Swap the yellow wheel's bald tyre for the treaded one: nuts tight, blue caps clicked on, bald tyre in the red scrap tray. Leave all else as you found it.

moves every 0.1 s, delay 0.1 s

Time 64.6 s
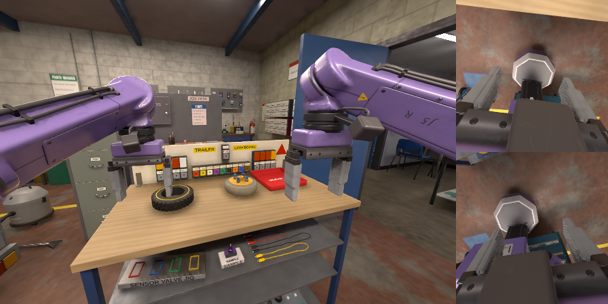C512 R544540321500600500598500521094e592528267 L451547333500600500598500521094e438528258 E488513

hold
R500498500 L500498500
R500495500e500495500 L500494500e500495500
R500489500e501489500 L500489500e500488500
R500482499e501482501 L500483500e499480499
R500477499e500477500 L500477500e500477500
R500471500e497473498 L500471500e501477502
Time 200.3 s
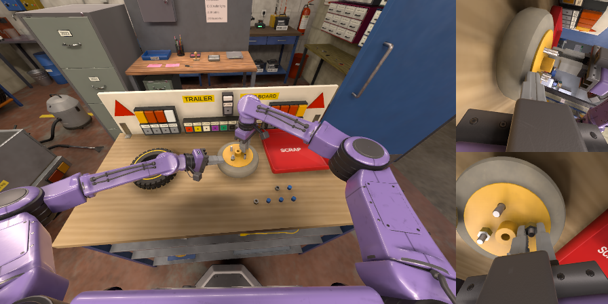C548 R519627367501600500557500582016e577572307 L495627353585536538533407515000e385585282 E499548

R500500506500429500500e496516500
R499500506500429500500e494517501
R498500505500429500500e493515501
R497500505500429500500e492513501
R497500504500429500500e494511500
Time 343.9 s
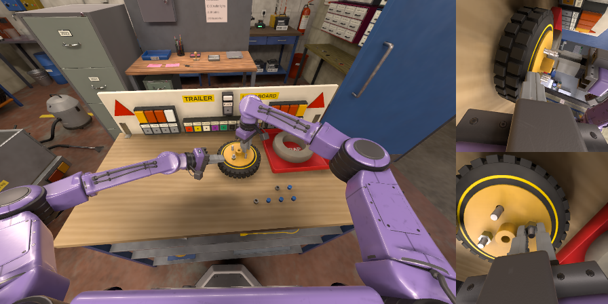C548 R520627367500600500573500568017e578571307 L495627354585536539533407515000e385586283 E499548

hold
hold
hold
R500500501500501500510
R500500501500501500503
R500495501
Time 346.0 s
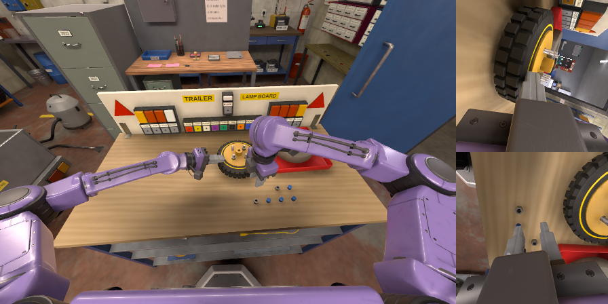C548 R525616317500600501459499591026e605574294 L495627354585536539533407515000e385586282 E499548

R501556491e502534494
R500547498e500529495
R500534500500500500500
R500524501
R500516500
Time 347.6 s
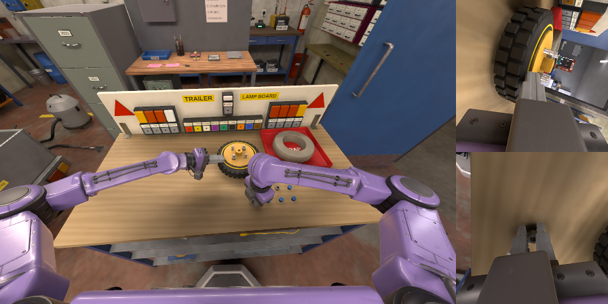C548 R526640311500600500448500585016e607589291 L495627354585536539533407515000e385585282 E499548

R499443506500499500500e497468507
R493441520500495500500e489468512
R487448535499489500500e478473518
R480466552499483500500e468488522
R476483563500480500500e461501523
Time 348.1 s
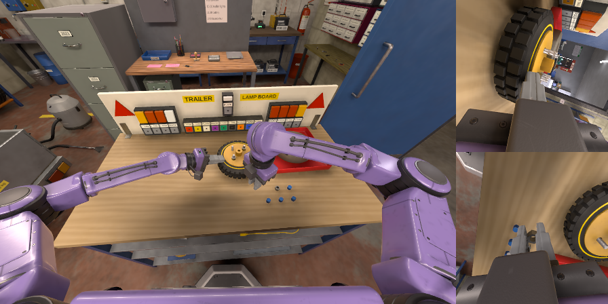C548 R523616319500600500440500580016e604576295 L495627354585536539533407515000e385586283 E499548

R475496568501478500500e454511523
R474501570501478500500e449514521
R474502570501478500500e445513518
R475502569501478500500e440509515
R478504560502480501500e445508510
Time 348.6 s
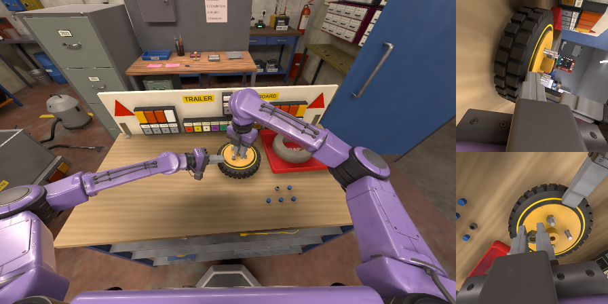C548 R511612349500600499417501555016e582578306 L495627354585536539533407515000e385585283 E499548

R483508548502484501500e452507506
R489516531502490500500
R495520517
R499520507
R500516503
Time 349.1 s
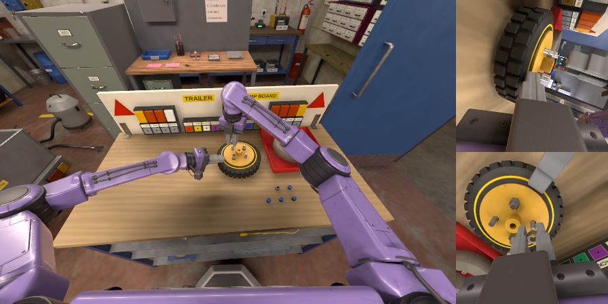C548 R505616365500600500408500539016e563581308 L496626354585536539533407515000e386585282 E499548

R500512501
R500510501
hold
R501504501
hold
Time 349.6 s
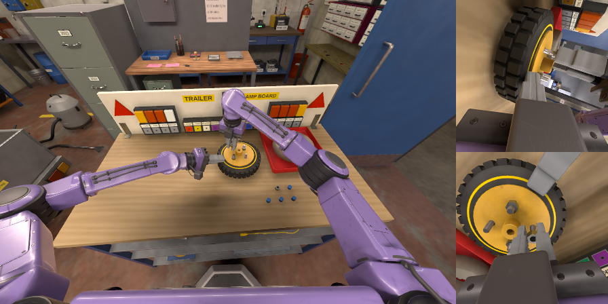C548 R505621366500600500408500539016e563584308 L495626354585536539533407515000e385585283 E499548

hold
hold
R500505501
R500509501
R500512501
R500511501
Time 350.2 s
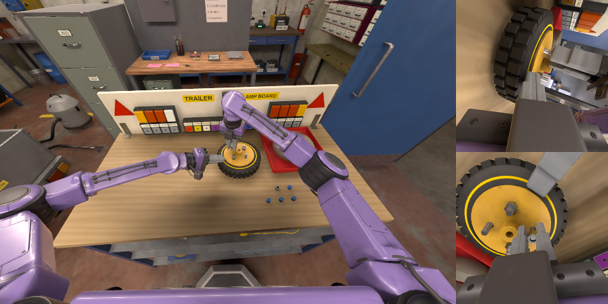C548 R505624366500600500408500539016e563584308 L496626354585536539533407515000e385585283 E499548

R500508501
R500504501500504500500e499505499
R499502503500524500500e497501500
R498502504500547500500
R497502505500562500500e497488502
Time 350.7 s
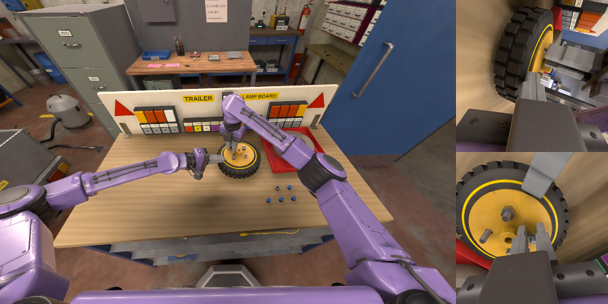C548 R505626366500600500416500554016e563586308 L495627354585536539533407515000e385585283 E499548

R498502505500567500500e499489501
R499502506500568500500e498490501
R499501506500569500500e499489500
R500501506500569500500e498488501
R501501506500569500500e499490500
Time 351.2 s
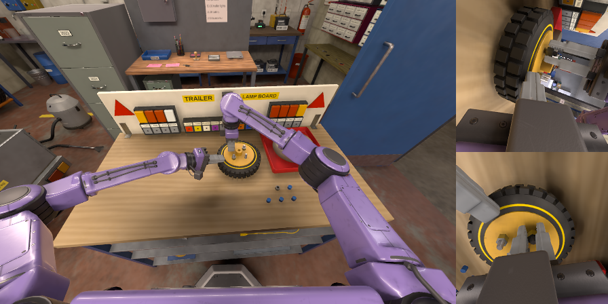C548 R504626368500600500494500600016e562581308 L496626354585536539533407515000e386585283 E499548

R502501505500568500500e501490500
R503501505500568500500e503490499
R504501504500568500500e502490501
R504501503500568500500e504491500
R504501502500568500500e504490499
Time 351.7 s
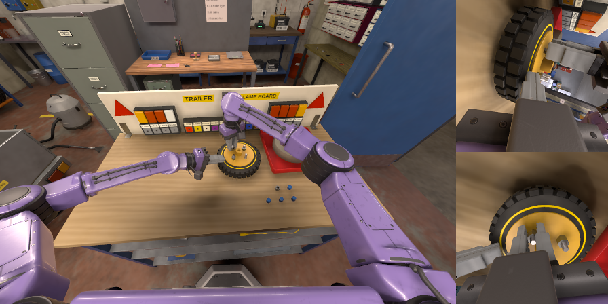C548 R505626369500600500591500542016e562576309 L496627354585536539533407515000e386585283 E499548

R504501501500568500500e506488499
R504501500500568500500e505489500
R504500500500564500500e506488499
R502500500500544500500e504492499
R501500501500517500510
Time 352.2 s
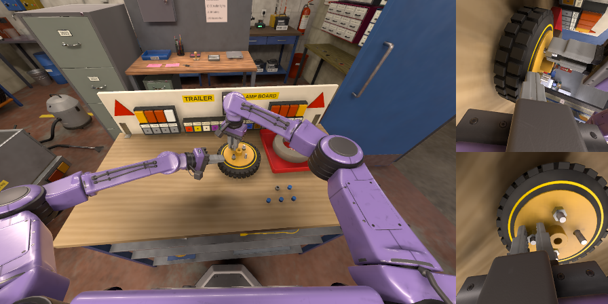C548 R507626369500600500582500443016e564571308 L495627354585536539533407515000e385585283 E499548

R499500502500481500506
R497500503500452500500e496508500
R497500502500435500500
R496501501500430500500e496514501
R496500501500429500500e495512500
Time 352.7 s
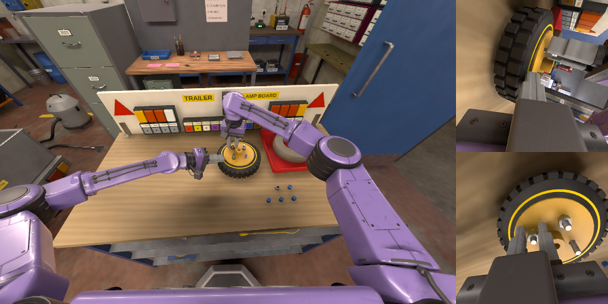C548 R506625369500600500599500489022e563572308 L495626354585536539533407515000e385585283 E499548

R496501500500429500500e496513500
R496501499500429500500e497513499
R497501498500429500500e497513500
R497501497500429500500
R498501497500429500500e501511498
